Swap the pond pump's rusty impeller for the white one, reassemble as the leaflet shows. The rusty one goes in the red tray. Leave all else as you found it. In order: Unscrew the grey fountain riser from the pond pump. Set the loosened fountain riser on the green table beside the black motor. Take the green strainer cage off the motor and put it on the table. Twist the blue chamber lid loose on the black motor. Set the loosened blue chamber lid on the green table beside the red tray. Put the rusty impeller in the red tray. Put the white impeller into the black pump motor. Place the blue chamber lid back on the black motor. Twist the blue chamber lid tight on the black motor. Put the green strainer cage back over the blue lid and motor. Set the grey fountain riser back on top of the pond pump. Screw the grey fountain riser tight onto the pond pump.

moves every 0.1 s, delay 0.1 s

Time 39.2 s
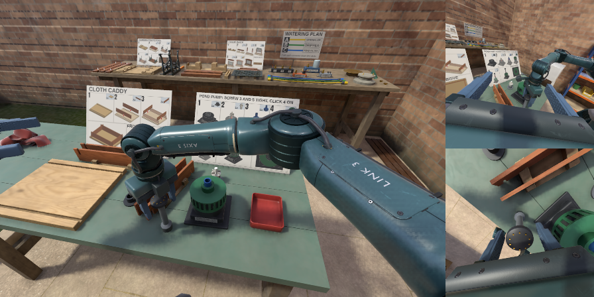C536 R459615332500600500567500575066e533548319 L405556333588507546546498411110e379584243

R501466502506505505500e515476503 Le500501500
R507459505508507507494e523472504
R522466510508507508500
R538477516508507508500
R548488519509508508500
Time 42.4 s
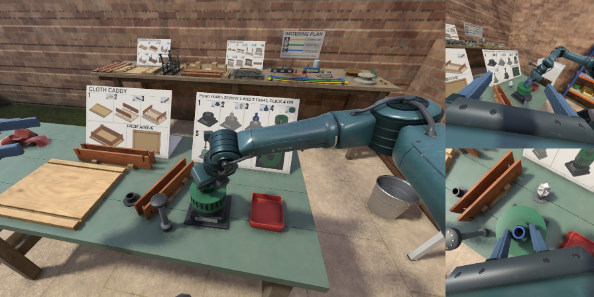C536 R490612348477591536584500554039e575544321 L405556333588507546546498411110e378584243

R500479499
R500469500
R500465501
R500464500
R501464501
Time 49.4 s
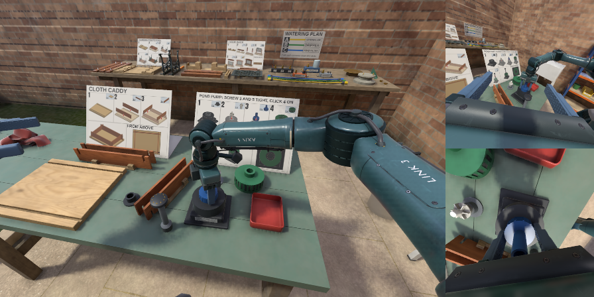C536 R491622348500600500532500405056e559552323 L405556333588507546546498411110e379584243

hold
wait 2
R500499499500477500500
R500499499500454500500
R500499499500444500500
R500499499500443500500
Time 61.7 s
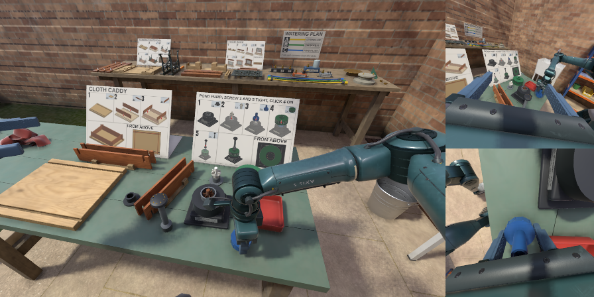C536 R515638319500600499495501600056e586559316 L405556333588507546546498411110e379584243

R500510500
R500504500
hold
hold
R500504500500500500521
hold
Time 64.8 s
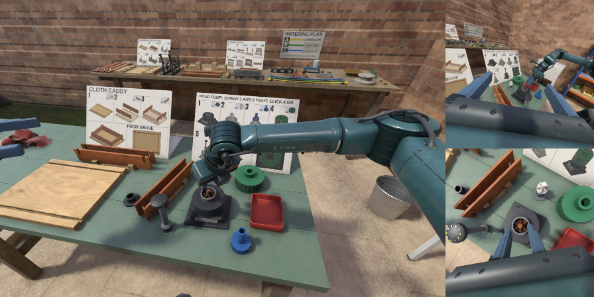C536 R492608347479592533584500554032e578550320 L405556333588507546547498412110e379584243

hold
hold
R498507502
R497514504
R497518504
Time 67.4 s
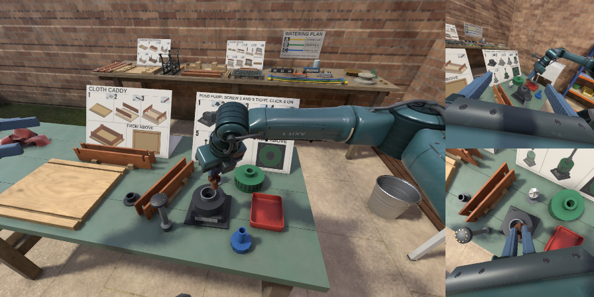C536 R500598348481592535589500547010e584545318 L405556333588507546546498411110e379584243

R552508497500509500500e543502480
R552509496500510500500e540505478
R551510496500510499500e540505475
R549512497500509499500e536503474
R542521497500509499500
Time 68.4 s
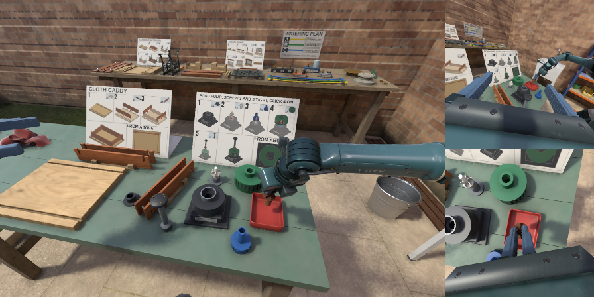C536 R537615346492592539598500520010e612552300 L405556333588507546546498411110e378584243

R500500500
hold
R500501500
R500507500
R500515500
R500519500
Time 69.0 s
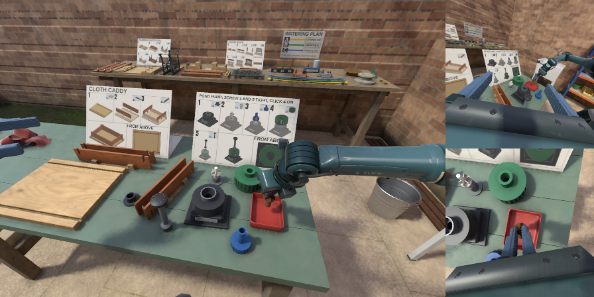C536 R537616346492591540598500520010e611553301 L405556333588507546546498411110e379584243

R500518500
R500515499
R500511499
R500506500
hold
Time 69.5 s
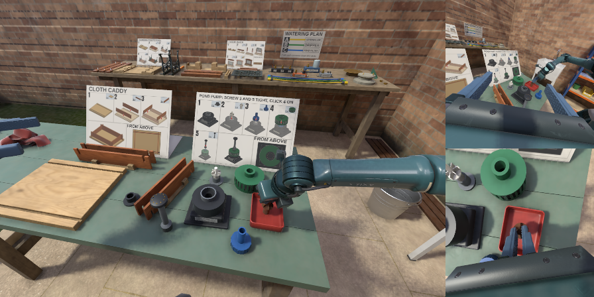C536 R537625346492591540598500520010e610557301 L405556333588507546546498411110e378584243

hold
R500503500499500500517
hold
hold
hold
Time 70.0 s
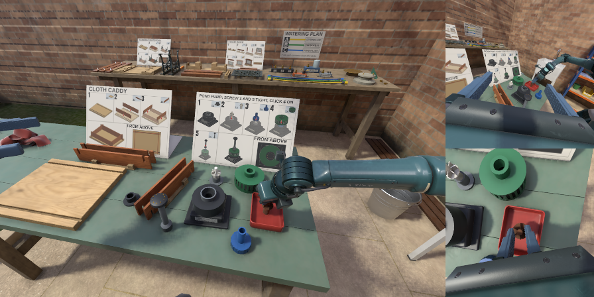C536 R537626346492592539598500520027e610557301 L405556333588507546546498411110e378584243

R499497499
R499489500
R499479501500500500505e500488501
R494469505500498500500
R487465512501496500500
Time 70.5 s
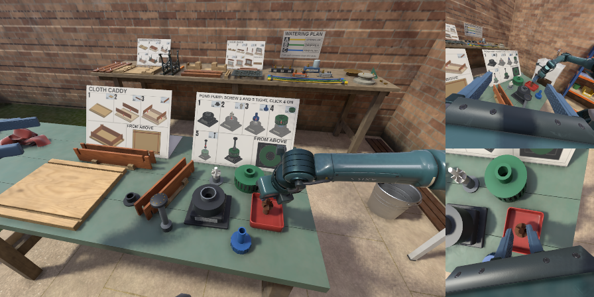C536 R536617346491592539598500521032e610553302 L405556333588507546546498411110e378584243

R475473522501495500500
R464484532501495500500
R458492536501494500500
R458494536501494500500
R458495536501495501500e458496522
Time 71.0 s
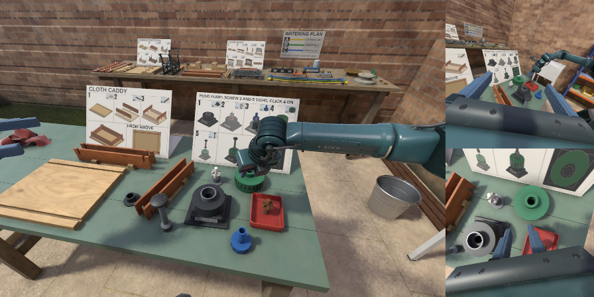C536 R517609363488591540595499531032e593551314 L405556333588507546547498412110e379584243

R458496536501495501500
R460500535502494500500
R465506531502495501500
R478514520501496501500
R491519509
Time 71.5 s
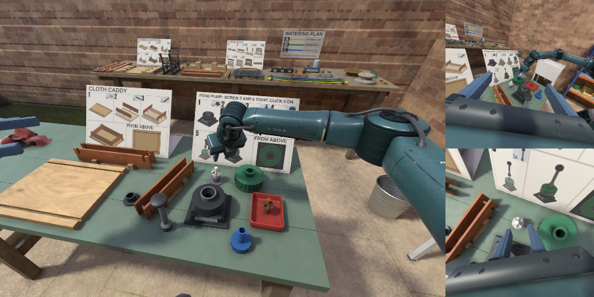C536 R498610379483590539592500540032e572552321 L405556333588507546547498412110e379583243

R498513503501499500500
hold
hold
hold
R498508502
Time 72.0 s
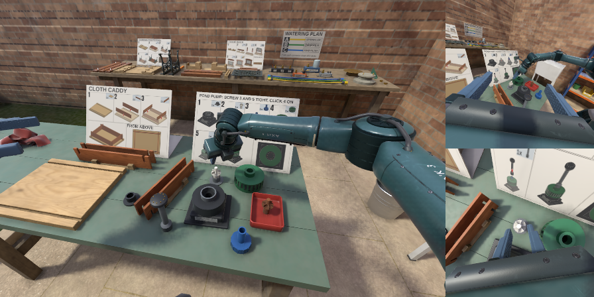C536 R497613380483590540591500541032e571554321 L405555333588507546547498411110e378583243

R496516504
R496520505
R496520504
R497517503
R498513502
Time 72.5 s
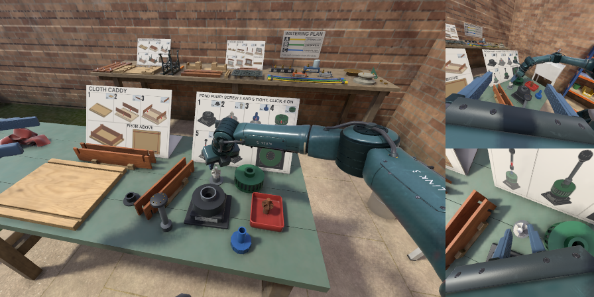C536 R495623382483590540591500541032e567559321 L405555333588507546546498411110e378583243

R499507501
hold
hold
R500500500500500500468
hold
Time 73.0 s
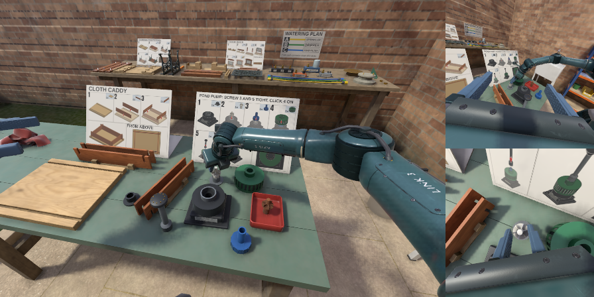C536 R495625382483590540591500541030e566560321 L405555333588507546546498411110e378583243

hold
hold
hold
hold
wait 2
R500489500
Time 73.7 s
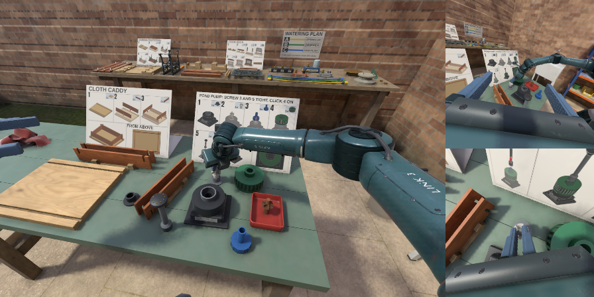C536 R495625382483590540591500541011e566560321 L405555333588507546546498411110e378583243

R500477499
R499464496500498500500
R498457490500496500500
R496456478500496500500
R495462465500495500500
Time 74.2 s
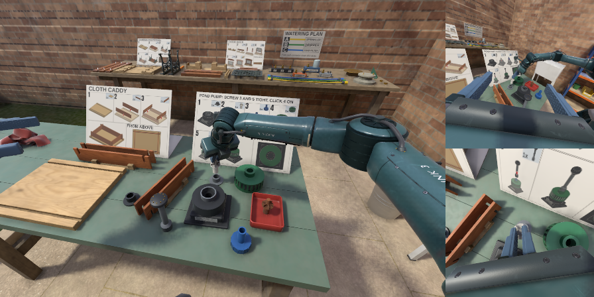C536 R494610380481590540590500543011e569553322 L405556333588507546546498411110e378583243

R494471456500495500500e515482497
R493480451499495500500e512484497
R493492451499496500500
R494502456499496500500
R495512472500496500500
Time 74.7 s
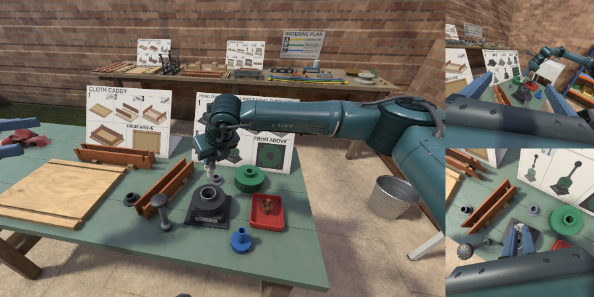C536 R491597354478590538586500552011e577545320 L405556333588507546546498411110e379584243

R498518488
R499513496
R500505499
hold
hold
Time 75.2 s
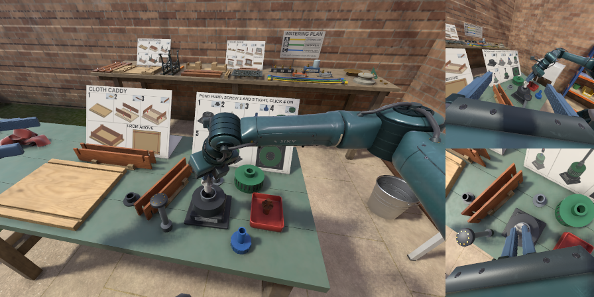C536 R490602349477590537584500554011e577548320 L405556333588507546546498411110e379584243

R500507500
R500513500
R500514500
R500511500
R500510499
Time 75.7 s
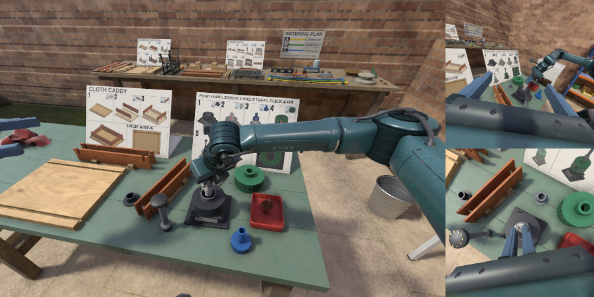C536 R490608349477590537584500554011e577550320 L405556333588507546546498411110e378584243

R500508499
R500504500
hold
R500500500
hold
R500501500
R500507500
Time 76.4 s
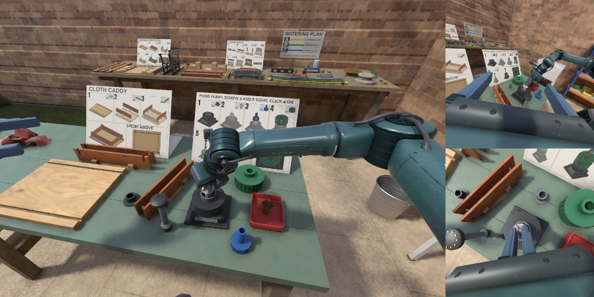C536 R490610349477590537584500554011e577552320 L405556333588507546546498411110e378584243

R500513500
R500514500
R500512500
R500510500
R500509500
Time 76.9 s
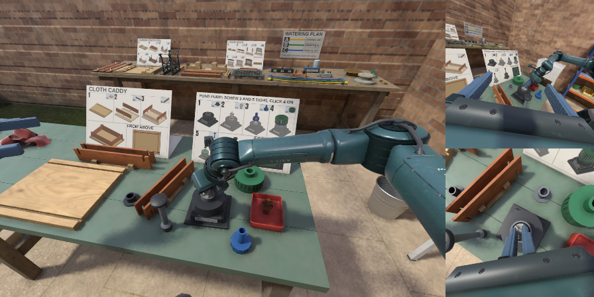C536 R490617349477590537584500554011e576555320 L405556333588507546546498411110e378584243

R500506499
hold
hold
R501502500
R501501500499499500515
R501501500499500500505
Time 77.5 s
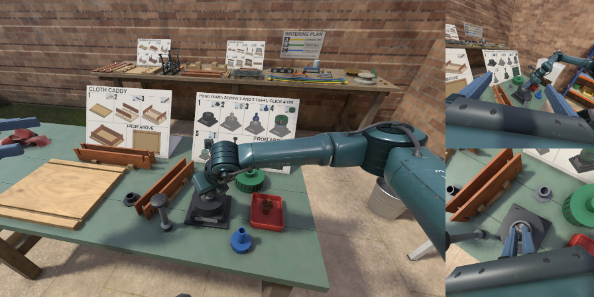C536 R490618349476590537584500554011e577556320 L405556333588507546546498411110e379584243

hold
hold
R500498500
R500488500
R500478499500499499500e501485501
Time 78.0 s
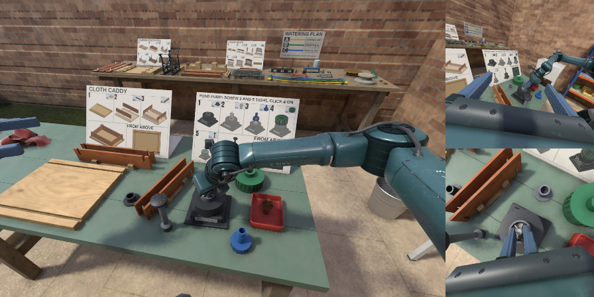C536 R490617349476590537584500554016e577555320 L405556333588507546546498411110e379584243

R501476497498494498500
R503480494496489497500
R508487488495486496500
R513494482494485496500
R516499480494484495500
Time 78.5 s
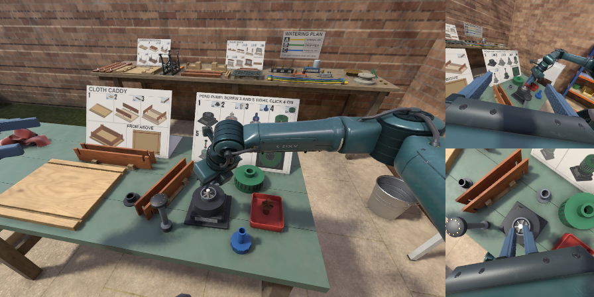C536 R493607344475593527573500568016e581549319 L405556333588507546546498411110e379584243

R516502479495484494540
R517504479495484494540
R517504479495484494540
R517504480496484494540
R517504480496485493538
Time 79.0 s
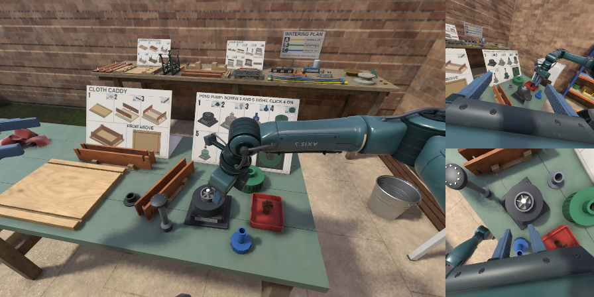C536 R502608333480597511549500587043e588548316 L405556333588507546546498411110e378584243

R517504479497485493500
R518505480497484493500
R517508481497484493500e504498498
R515512484498485493500e501499500
R512516488499485493500e498503501
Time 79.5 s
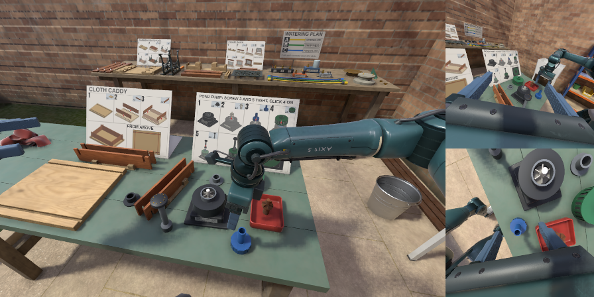C536 R511612322491600502521501598077e591548315 L405556333588507546546498411110e379584243

R508518492499486493500e494504503
R504515496499490495500
R502511498500493497500
R501506499
R500502500500499499500
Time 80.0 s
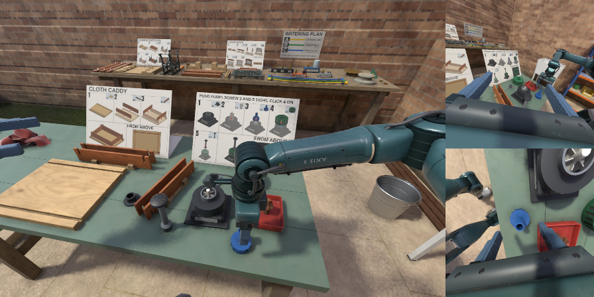C536 R515619319500600500501500600077e588549316 L405556333588507546546498411110e379584243

hold
hold
R500508500
R500517500
R500526500
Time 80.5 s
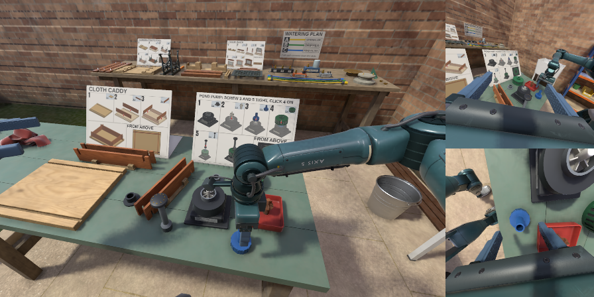C536 R515622319501600500501500600077e588551317 L405556333588507546546498411110e379584243

R501531500
R501530500
R500524500
R500518500
R501513500
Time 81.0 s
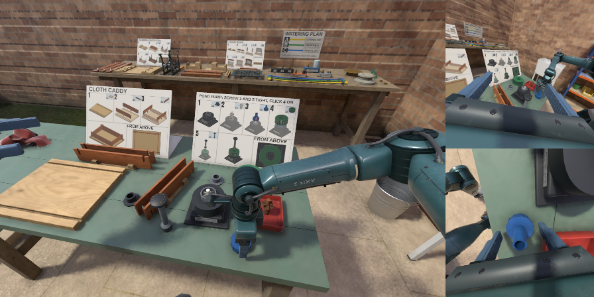C536 R515637319500600499501501600077e586559316 L405556333588507546546498411110e378584243

R500507500
hold
hold
R500500500500500500465
hold
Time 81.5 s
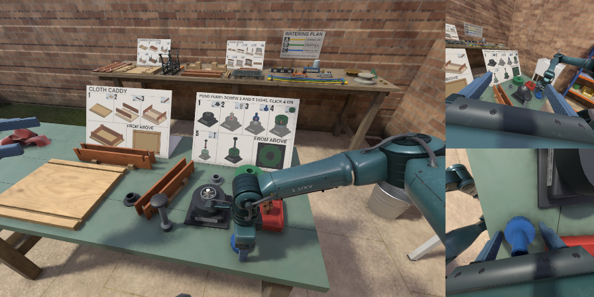C536 R515639319500600499501501600076e586560316 L405556333588507546546498411110e379584243

hold
hold
hold
hold
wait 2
R500497500
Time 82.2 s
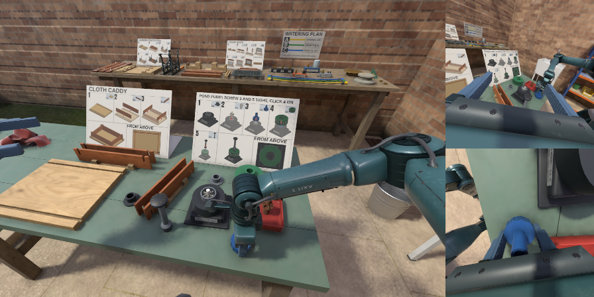C536 R515639319500600499501501600055e586560316 L405556333588507546546498411110e379584243

R500492500500499500500
R499481501500493500500
R498471503500487500500
R496466505500484500500
R492465509500483500500e496479503
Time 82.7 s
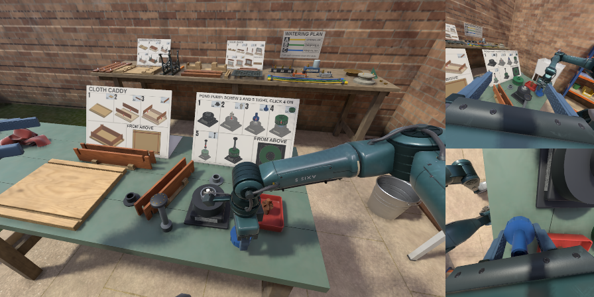C536 R514628320500600500485500599055e587554317 L405556333588507546546498411110e379584243

R488468514500482500500e490480505
R485472518500482500500
R482477521500482500500
R479480524500482500500
R478485525500482500500
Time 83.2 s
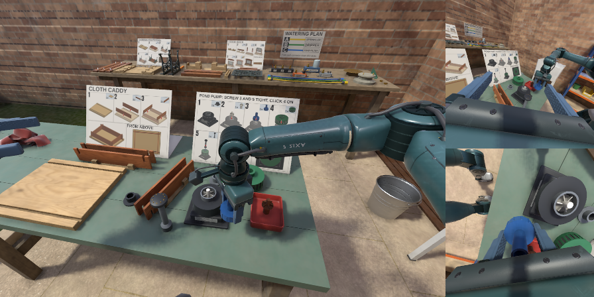C536 R505613331500600499452501588055e578546320 L405556333588507546546498411110e378583243

R478487527500482500500
R478487527500482500500
R478490526500482500500
R480500524501483500500
R484511519501485500500
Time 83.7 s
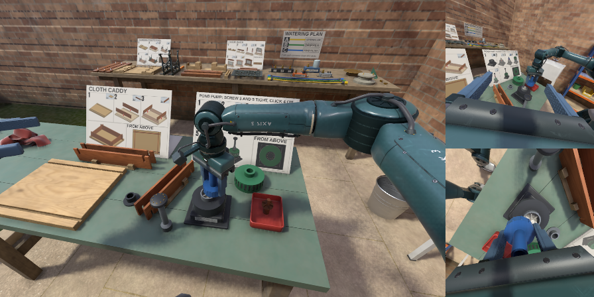C536 R493608345501600499425501567055e564545322 L405556333588507546547498412110e379583243

R490515512501488500500
R496514505500492500500
R500508501500496500500
hold
hold
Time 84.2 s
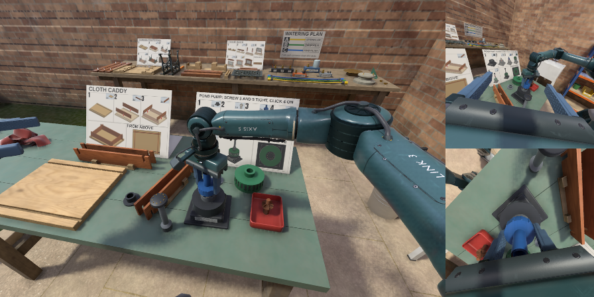C536 R491613348501600499417501556055e560548323 L405556333588507546547498411110e378583243

R500500500
R500501500
R500507501
R500512502
R500512501
R500509500
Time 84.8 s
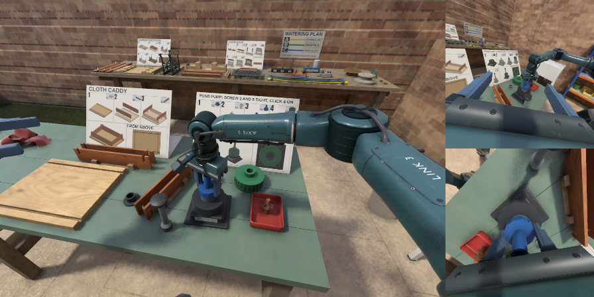C536 R491617349501600499417501556055e559550323 L405556333588507546546498411110e378583243

R500506500
hold
hold
hold
R500502500
R500505500
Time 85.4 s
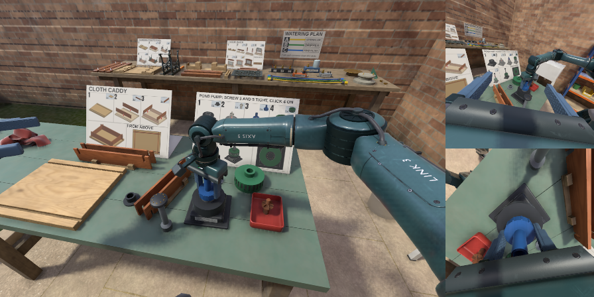C536 R491619349501600499417501556055e559551323 L405556333588507546546498411110e378584243

R500506500
R500504500500503501500
R501504500500522500500
R501504500500544500500
R501504499500554500500
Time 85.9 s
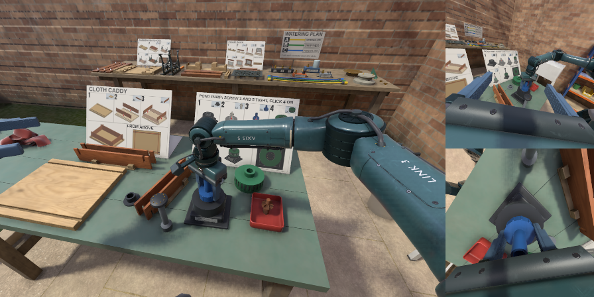C536 R491620349500600499440501580055e559552323 L405556333588507546546498411110e378584243

R501504499500555500500e501498500
R500504499500555500500
R500504499500556500500
R500504499500556500500
R500504499500556500500
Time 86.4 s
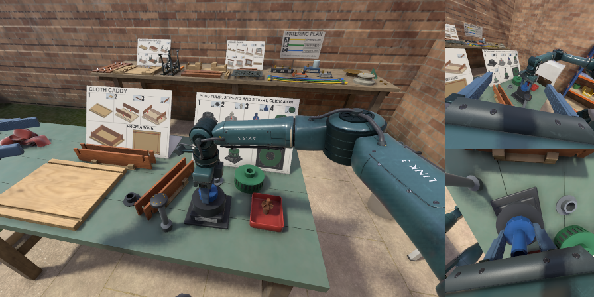C536 R491621348500600499539501592055e559551323 L405556333588507546546498411110e378584243

R500504499500556500500
R500504499500556500500
R500504499500556500500
R500504499500556500500
R500504500500555500500
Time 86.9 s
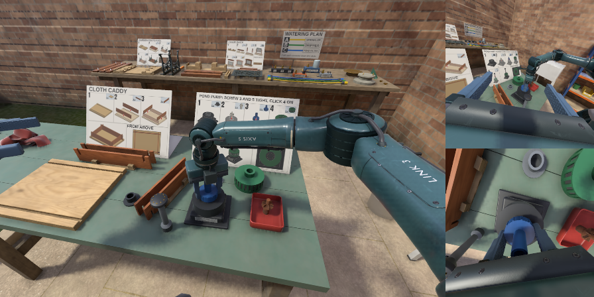C536 R491621348500600500599500513055e560552323 L405556333588507546546498411110e378584243

R500504500500556500500
R500503500500556500500e499497500
R500503500499556500500
R500503500499556500500
R500503500500556500500
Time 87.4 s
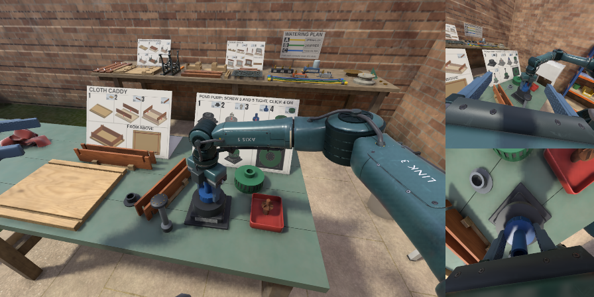C536 R490621348500600500561500421055e559551323 L405556333588507546546498411110e379584243

R500502500500556500500
R500502500500552500500
R500502500500532500500
hold
R500502500500502500500
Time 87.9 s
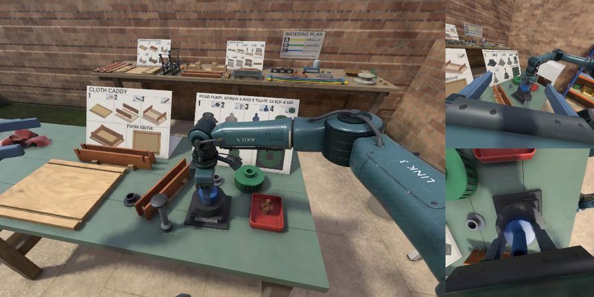C536 R490621348500600500496500400055e559552323 L405556333588507546546498411110e379584243

hold
R500502500500501500514
R500502500500501500512
hold
hold
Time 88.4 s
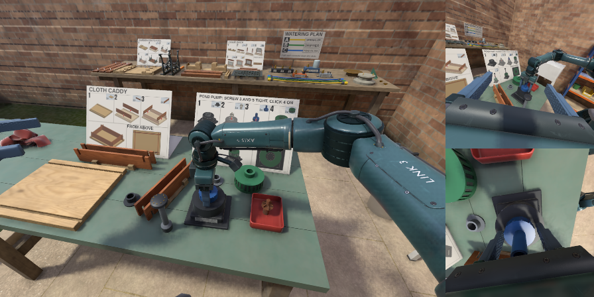C536 R490622348500600500495500400067e559552323 L405556333588507546546498411110e379584243

R500500500500496500500
R500500500500478500500
R500500500500459500500
R500499500500450500500
R500499500500447500500
